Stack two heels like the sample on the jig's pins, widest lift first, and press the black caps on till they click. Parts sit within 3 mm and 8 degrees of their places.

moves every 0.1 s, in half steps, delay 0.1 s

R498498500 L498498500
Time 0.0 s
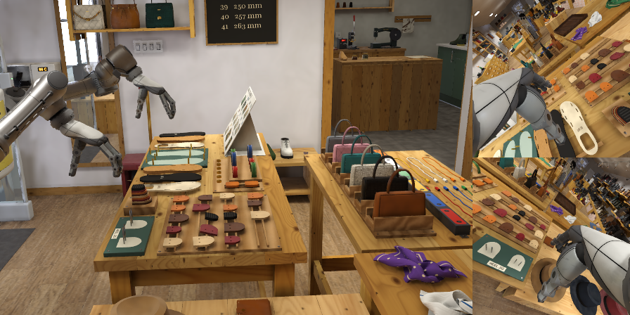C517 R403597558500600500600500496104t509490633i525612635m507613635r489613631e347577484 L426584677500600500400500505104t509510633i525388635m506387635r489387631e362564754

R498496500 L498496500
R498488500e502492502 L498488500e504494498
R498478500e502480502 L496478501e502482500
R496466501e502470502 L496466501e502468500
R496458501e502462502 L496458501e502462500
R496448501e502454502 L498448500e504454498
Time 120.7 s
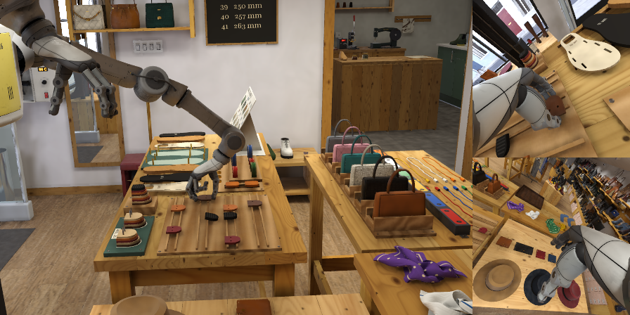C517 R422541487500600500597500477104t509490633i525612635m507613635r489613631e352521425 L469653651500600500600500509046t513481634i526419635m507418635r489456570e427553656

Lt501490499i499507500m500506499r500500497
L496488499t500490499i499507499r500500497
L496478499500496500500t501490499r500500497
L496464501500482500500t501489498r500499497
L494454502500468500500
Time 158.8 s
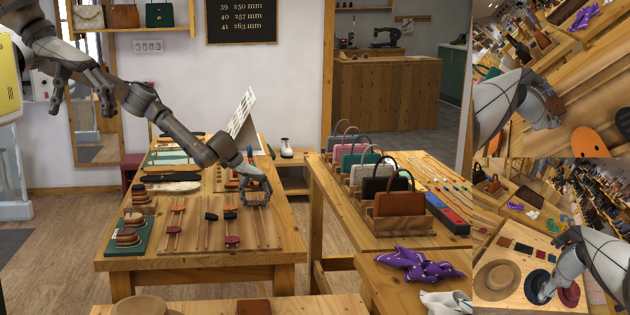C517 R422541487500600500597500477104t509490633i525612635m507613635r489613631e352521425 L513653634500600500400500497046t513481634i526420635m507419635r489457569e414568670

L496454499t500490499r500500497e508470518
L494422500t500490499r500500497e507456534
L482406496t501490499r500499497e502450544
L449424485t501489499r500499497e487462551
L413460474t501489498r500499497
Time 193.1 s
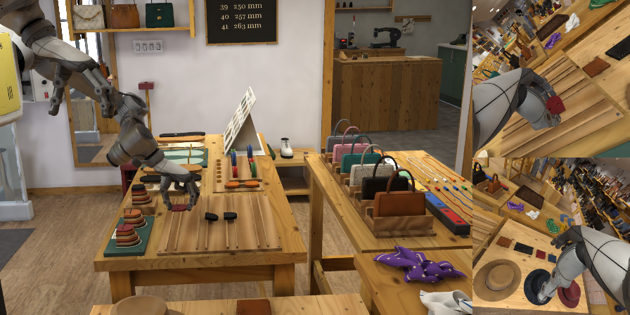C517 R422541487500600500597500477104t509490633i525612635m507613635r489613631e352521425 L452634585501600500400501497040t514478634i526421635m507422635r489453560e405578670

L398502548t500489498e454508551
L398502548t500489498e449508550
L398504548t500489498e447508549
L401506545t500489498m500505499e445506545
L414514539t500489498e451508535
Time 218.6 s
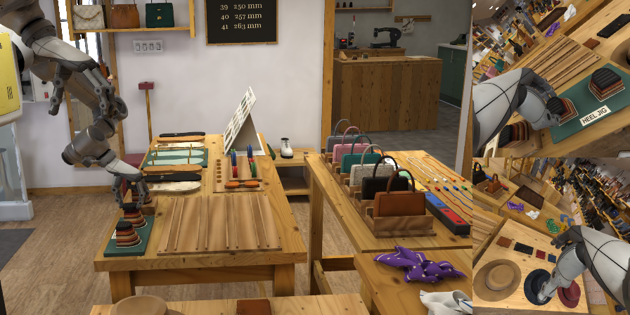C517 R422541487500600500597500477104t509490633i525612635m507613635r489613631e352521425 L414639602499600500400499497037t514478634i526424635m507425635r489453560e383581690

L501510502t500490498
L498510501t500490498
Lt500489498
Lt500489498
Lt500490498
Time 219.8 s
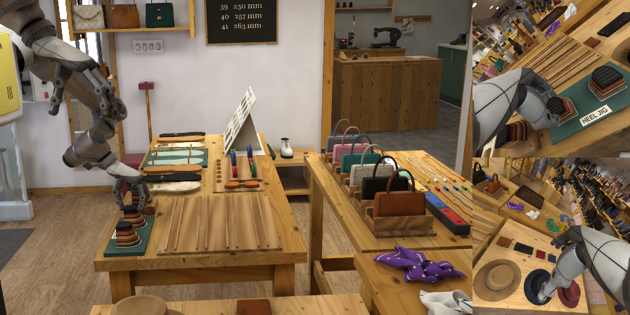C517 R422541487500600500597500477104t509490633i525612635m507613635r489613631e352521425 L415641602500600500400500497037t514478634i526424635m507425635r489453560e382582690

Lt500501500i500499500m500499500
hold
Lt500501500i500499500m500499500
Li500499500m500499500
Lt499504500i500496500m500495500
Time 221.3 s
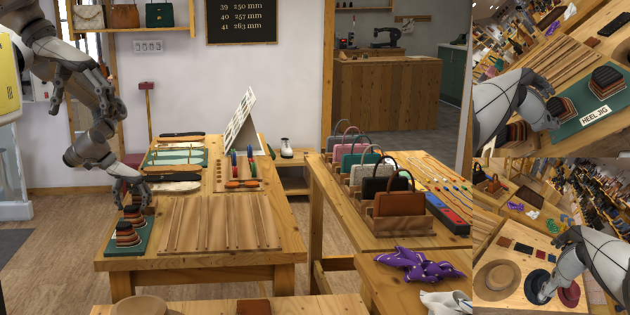C517 R422541487500600500597500477104t509490633i525612635m507613635r489613631e352521425 L415641602500600500400500497054t513484634i526415636m506414635r489457571e382582690

L499488503
L494480502
L479476501
L464480499
L451492499e487512498
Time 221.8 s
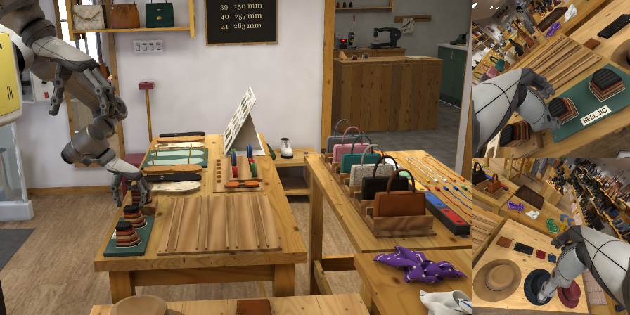C517 R422541487500600500597500477104t509490633i525612635m507613635r489613631e352521425 L413637602500600500400500497054t513484634i526415636m506414635r489457571e382582690

L453506499e484512497
L470516499e489510497
L489520499
L498520501
L499528503i500499500
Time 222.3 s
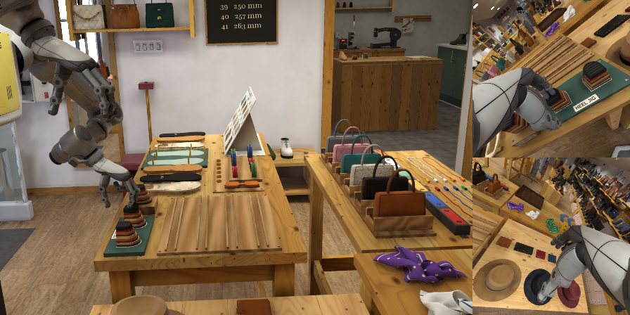C517 R422541487500600500597500477104t509490633i525612635m507613635r489613631e352521425 L405638602500600500400500496053t513484634i526415635m506415635r489457571e378584689

L497534503m501499501
L496536501i500498501
L494536502i500497501
Li500496502m502497503
Lm502496503
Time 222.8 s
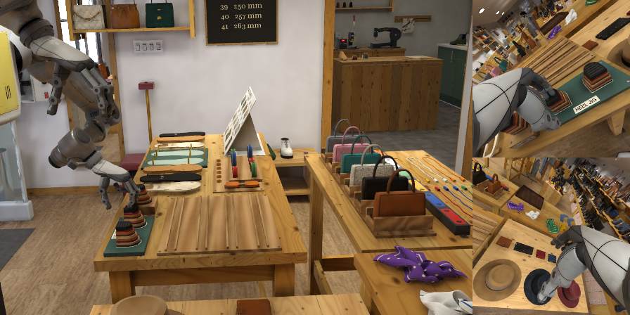C517 R421541487500600500597500477104t509490633i525612635m507613635r489613631e353521425 L406639602504600499400504496052t513484634i525417634m506416634r489457571e377585689

L495534504502502512500i501495502
Lm502495503
Li501494502m502494503
L495524504t500502500i501491502m502491503
L497494503t499505500i501486502m502487503
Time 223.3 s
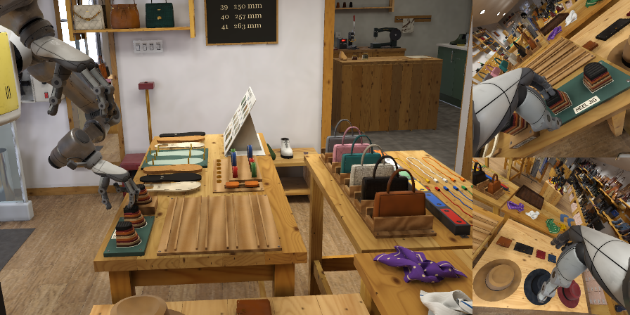C517 R421541487500600500597500477104t509490633i525612635m507613635r489613631e353521425 L406639602505600499400505496051t513484634i525417635m506416634r489457571e377585690

L513468506t499509499i501482500m502482502e525480505
L547454516t498510500i500485499m501482500e543458515
L571450525t498511500i499493499m499492499e548440524
L581454530t498511500i499496500m498496499e543434528
L581454530t498510500i500495500m499496499e540434525
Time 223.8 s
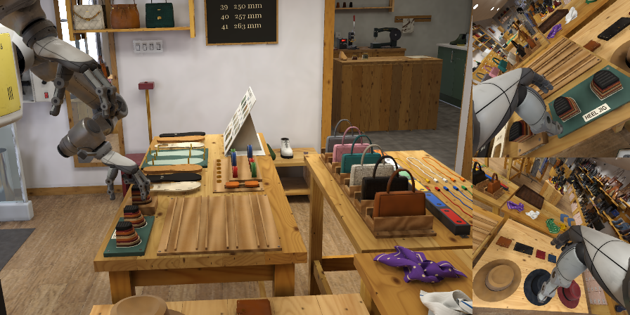C517 R422541487500600500597500477104t509490633i525612635m507613635r489613631e353521425 L414632604500600500400500497085t511497634i526396636m508395636r489457571e383579692

L583456529t499510499i500496500m499493499e537436524
L573462524i500496500m500494500e529446518
L543478515i500496499
Lm500499500
hold
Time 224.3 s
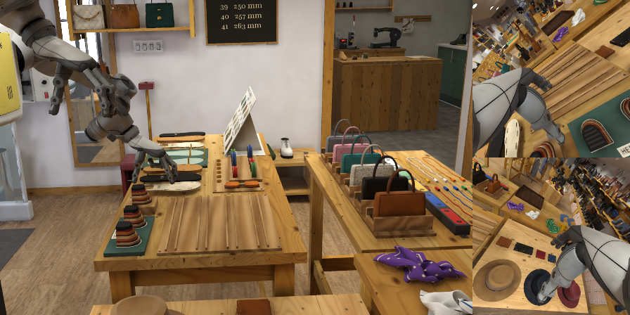C517 R422541487500600500597500477104t509490633i525612635m507613635r489613631e352521425 L432622611499600500400499497104t509510633i526389635m507387635r489457571e391564698

hold
hold
hold
hold
hold
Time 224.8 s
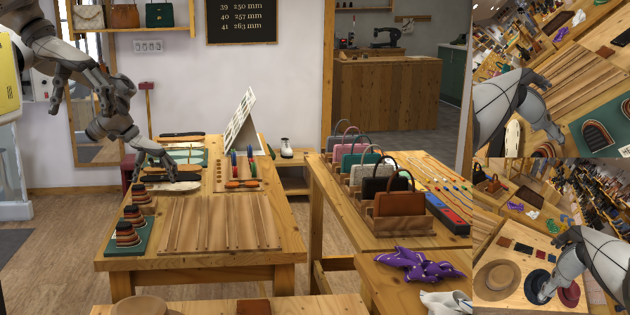C517 R422541487500600500597500477104t509490633i525612635m507613635r489613631e352521425 L432622611499600500400499497104t509510633i526387635m507387635r489457571e391564698

hold
hold
hold
hold
hold
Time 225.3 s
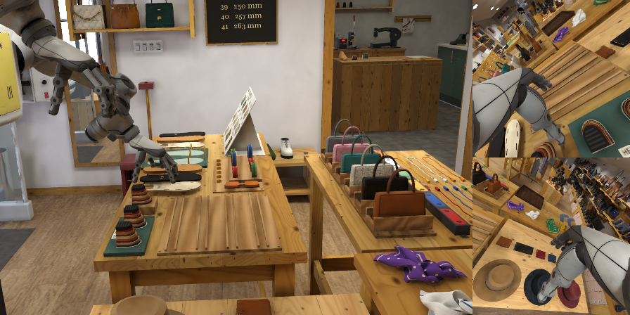C517 R422541487500600500597500477104t509490633i525612635m507613635r489613631e352521425 L432622611500600500400500497104t509510633i526387635m507387635r489457571e391564698

hold
hold
hold
hold
hold
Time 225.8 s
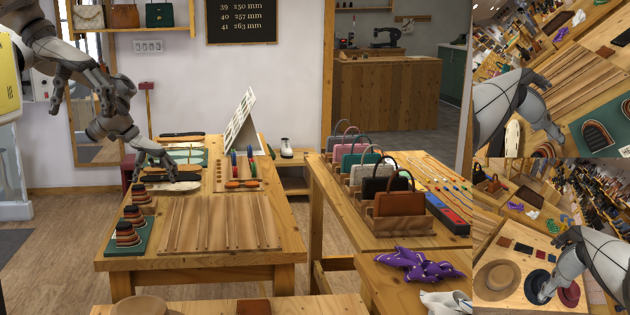C517 R422541487500600500597500477104t509490633i525612635m507613635r489613631e352521425 L432622611499600500400499497104t509510633i526387635m507387635r489457571e391564698

done
